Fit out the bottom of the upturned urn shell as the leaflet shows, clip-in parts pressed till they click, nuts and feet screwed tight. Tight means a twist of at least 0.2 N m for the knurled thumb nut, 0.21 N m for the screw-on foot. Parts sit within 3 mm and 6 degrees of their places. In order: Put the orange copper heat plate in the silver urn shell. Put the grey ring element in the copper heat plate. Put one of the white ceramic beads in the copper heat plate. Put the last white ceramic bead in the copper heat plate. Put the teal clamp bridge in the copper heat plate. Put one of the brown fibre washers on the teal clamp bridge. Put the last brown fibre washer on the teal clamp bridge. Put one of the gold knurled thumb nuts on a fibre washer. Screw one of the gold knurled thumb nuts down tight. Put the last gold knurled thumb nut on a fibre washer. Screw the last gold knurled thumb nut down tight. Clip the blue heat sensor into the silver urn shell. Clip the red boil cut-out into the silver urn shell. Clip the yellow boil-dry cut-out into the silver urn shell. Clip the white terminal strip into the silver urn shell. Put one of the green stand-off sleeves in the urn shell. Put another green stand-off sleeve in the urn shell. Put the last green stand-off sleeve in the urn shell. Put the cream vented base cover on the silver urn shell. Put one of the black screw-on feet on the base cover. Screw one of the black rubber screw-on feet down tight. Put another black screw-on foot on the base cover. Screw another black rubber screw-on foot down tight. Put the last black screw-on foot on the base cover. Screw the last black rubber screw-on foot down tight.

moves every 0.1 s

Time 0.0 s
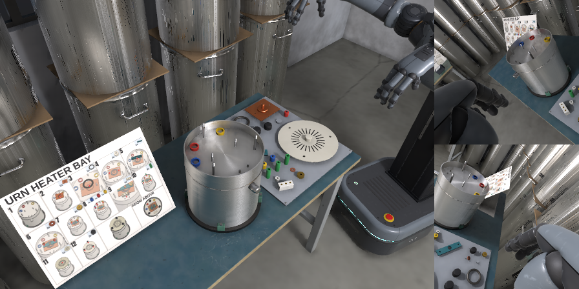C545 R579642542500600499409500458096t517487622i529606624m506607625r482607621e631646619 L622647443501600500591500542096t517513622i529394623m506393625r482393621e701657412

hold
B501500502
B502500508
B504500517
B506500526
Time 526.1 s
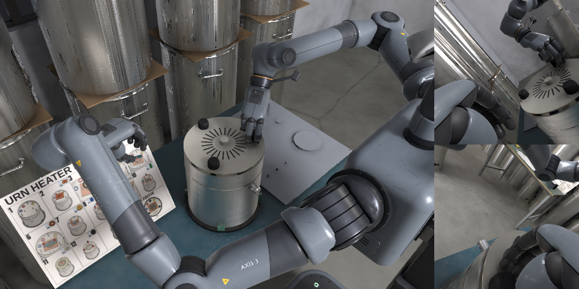C545 R530681438499600500475500403034t517522623i526572624m506571625r487540566e618628488 L452660400518594529450535420020t517471623i525435625m506435624r486434621e488665320

R500500499500463499500t500503500i500499500m500498500
R500500499500484499500t500506499i500501500m500500499r500500497
Rt501509497i500501499m500501498
Rr500500497
Rt501511498i500495499m500496499r500500497
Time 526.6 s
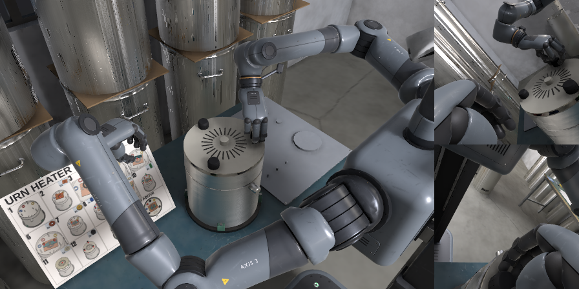C545 R530681438500600499508499400026t517525623i525568624m506566623r487540564e609632486 L452660401518594529450535420020t517471623i525435625m506435624r486434621e488665320

R500499499501514500500r500500497e511492503
R500499499501537500500
R501500499501552500500t501510498m500499500r500500497
R501500499500555500500e541473503
R500500499500552500500r500501497e533465497
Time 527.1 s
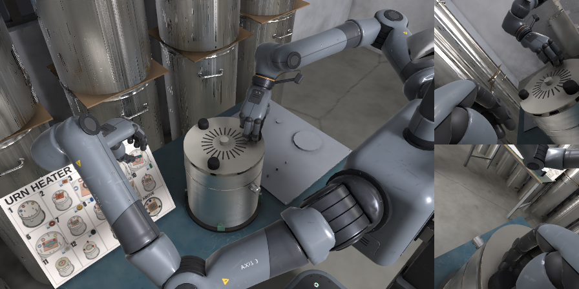C545 R529681438500600501444501417023t515526623i525567624m506565623r487540559e624624488 L453660401518594529450535420020t517471623i525435625m506435624r486434621e488666320

R500500499500545500500
R500500499500541500500t503509498
R500500499500540501500r500501499e509484496
R500500499500539501500
R500500499500540501500
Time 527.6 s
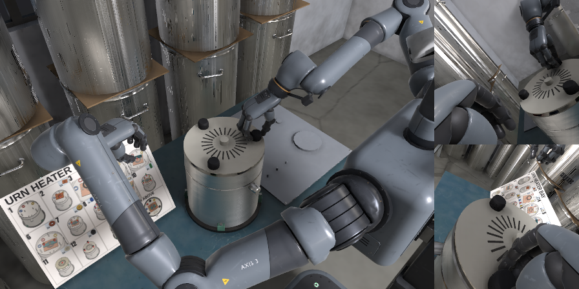C545 R530681438501600500402501481024t516526623i525567624m506565624r487542557e631613486 L452660400518594529450535420020t517471623i525435625m506435624r486434621e488665320

R499500499501546500500e480500498
R499500499501552500500
R499500499501555501500e457492490
R499499500501556501500
R498499500501556500500e448490479
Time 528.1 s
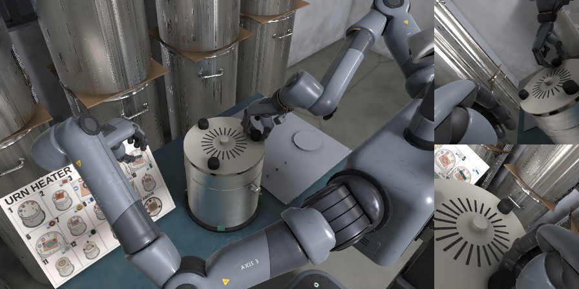C545 R530681438500600499429501570023t516526623i525567624m506565624r487542557e614611483 L452660400518594529450535420020t517471623i525435625m506435624r486434621e488665320

R498499501502550500500t502507499i500497500r500501500
Rt501503500i500499500m500499500
R498499501501497500500t501500500i500501500m500501500r500499500
R499500501500471501500t501499500i500502500m500502500r500499500
R499500501500455501500t501499500i500503500m500503500e540506519
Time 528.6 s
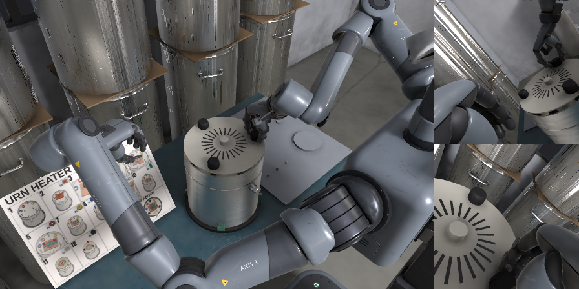C545 R529681438500600500447501585027t516524624i525568624m506566624r487542557e607611480 L452660400518594529450535420020t517471623i525435625m506435624r486434621e488666320

R500500501500449500500t500498500i500503500m500503500
R500500500499448501500t499497500i500503500m500503500e548507514
R500500500499447501500t499498499i500501500
R500499500499448501500
R500499500499454501500t500499500i500501500m500502500r500499504e521493499
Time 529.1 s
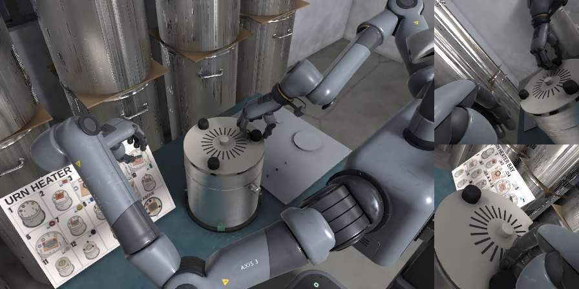C545 R529681438501600501400501502033t516521623i526571624m506570624r487542557e629614486 L452660400518594529450535420020t517471623i525435625m506435624r486434621e488666320

R500499500499461501500t501499500m500503500r500499505
R499498500499464501500m500503501r500499507
R499499500500464501500t501500500i500501500r500500506e495509503
R500500500500464500500e490528509
R501500500500462499500e484539510
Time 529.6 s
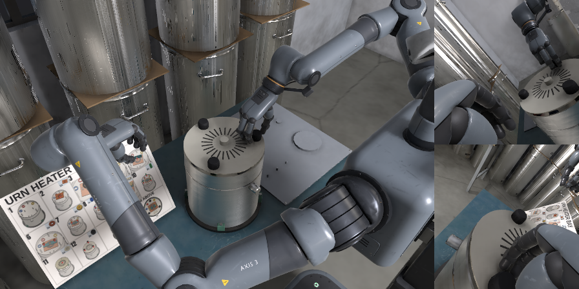C545 R529681438500600501423500436036t517520623i526572624m506573625r487541565e629617487 L452660400518594529450535420020t517471623i525435625m506435624r486434621e488665320

R501500500500455499500r500500501
R501500499499449500500t500503500i500497500m500496500
R500500499499447500500t500509500i499491500m500490500
R500500499500454499500t500501500i500500501m500499500e458512490
R500500500501474499500t500505500i500499500m500499499r500500499
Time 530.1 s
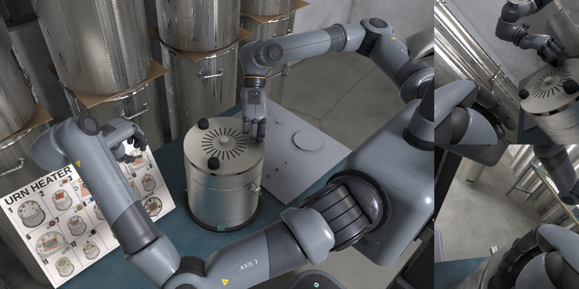C545 R530681438500600499500499400027t517524624i525568625m506567625r487541566e611631487 L452660400518594529450535420020t517471623i525435625m506435624r486434621e488666320

Rt500508498i500499499m500500498r500500497
Rt500510498m500497499
Rt500511498i500496499m500496499r500500497
R500500499500507500500r500500497
R500500498501528500500i500496499m500497499
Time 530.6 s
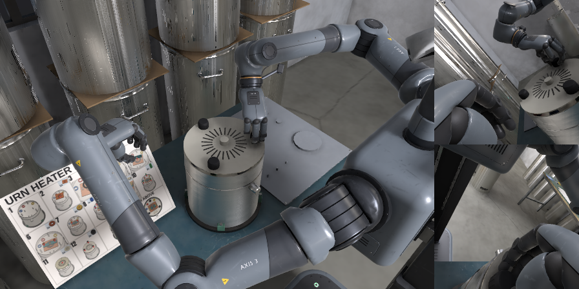C545 R529681438500600499504499400025t517526623i525567624m506567623r487541562e610631486 L452660401518594529450535420020t517471623i525435625m506435624r486434621e488666320

R500500499501546499500r500500497e539486509
R500500500500554500500t501510498
R500500500500553500500r500501497e538468500
R499500500500548500500t502509498
R499500500500542501500
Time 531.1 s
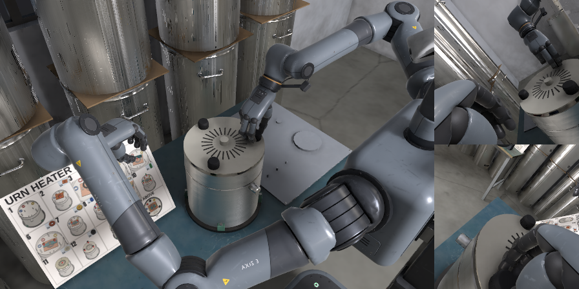C545 R530681438501600500423501437024t516526623i525567624m506566623r487541558e629618488 L453660400518594529450535420020t517471623i525435625m506435624r486434621e488665320

R500500500500539501500m500497500r500501498
R500500500500538500500e503488496
R499500500501539500500
R499500500501544500500
R499500500500550501500e474499497
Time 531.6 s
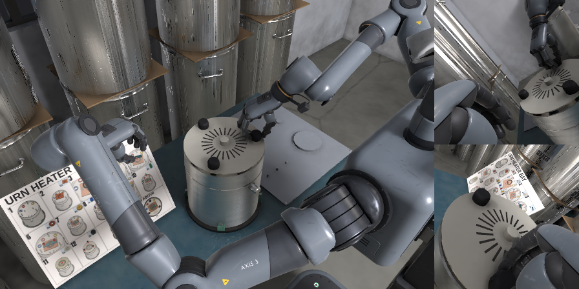C545 R530681438501600500400501508024t516526623i525567624m506566624r486542556e629614486 L452660400518594529450535420020t517471623i525435625m506435624r486434621e488665320

R499500501501554501500
R499500501501555500500
R499500501501555499500e448491481
R499500501501555499500i500497500
R500500501501536499500t501505499i500499500m500499500
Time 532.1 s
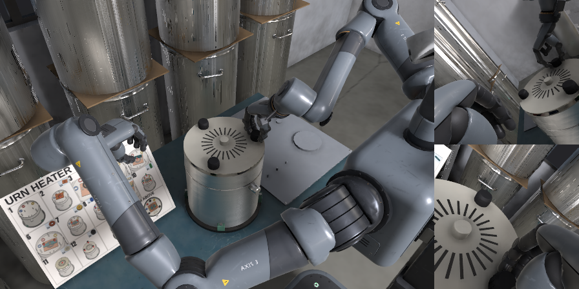C545 R529681438499600499456500590024t516525623i525567624m506566624r486542556e605611479 L452660400518594529450535420020t517471623i525435625m506435624r486434621e488666320

R500500501501507499500t501500500i500501500m500501500
R500500501500480499500t501499500i500501500m500501500e515499507
R501500501500460499500t501499500i500502500m500502500
R501501501500451500500t500498500i500503500m500502500e546506519
R501501501499448500500t499498500i500504500m500504500
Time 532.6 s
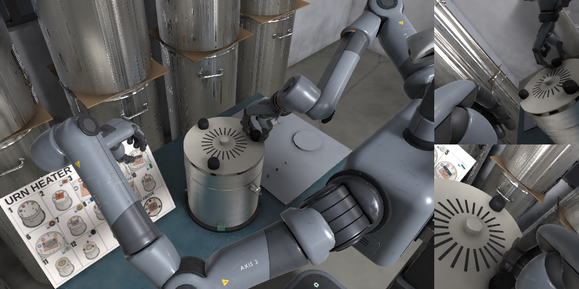C545 R529681438500600500424500565029t517523624i526569624m506568624r486542556e615612483 L452660400518594529450535420020t517471623i525435625m506435624r486434621e488665320

R501500500499447500500t499498500i500502500m500503500
R501500500499447500500t500498500i500501500m500503500r500499504e538503506
R500500500499451500500i500501500m500502500r500498506
R499499500499458501500i500502500m500502500r500498508e514489497
R499499500499463501500
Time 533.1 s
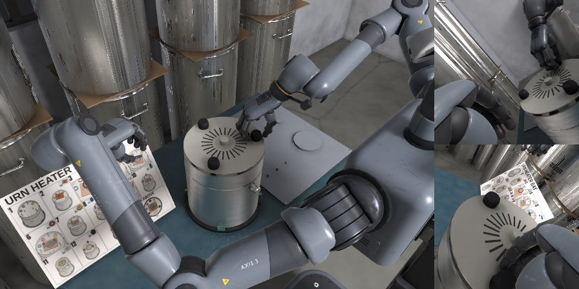C545 R530681438501600501402501478035t517521624i526572624m506572624r487540562e631612486 L452660400518594529450535420020t517471623i525435625m506435624r486434621e488665320

R499499500499464500500r500500504
R500499500499464500500e492522507
R500499500500463500500r500500502e487540511
R501500500500458500500
R501500499499451499500t500502500m500499500
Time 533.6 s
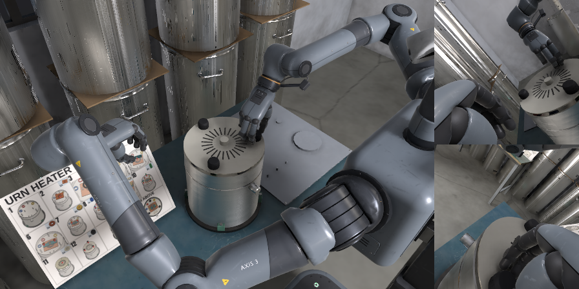C545 R530681438499600501441501419036t517520624i526573624m506573624r487540566e626623488 L452660400518594529450535420020t517471623i525435625m506435624r486434621e488666320

R500499498499448499500t500508500i499495500m500493500
R500499499499449499500t500511500i499490500m500489500
R500500499499465499500t500501500m500494500
R500500499500486499500t500502499i500503500m500503500r500500499
Rt501507498i500504500m500504499r500500497
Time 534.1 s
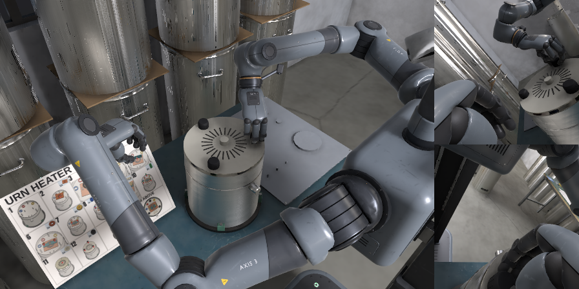C545 R529681438500600500508500400027t517523624i525566624m506566624r487540567e609632486 L452660400518594529450535420020t517471623i525435625m506435624r486434621e488666320

Rm500502499
Rt501508498i500500499r500500497
R501499499500516500500t501508498i500498499m500498499r500500497e513493504
R501499498500534500500t501508498r500500497
R502499498500526500500i500499500m500499500r500500497
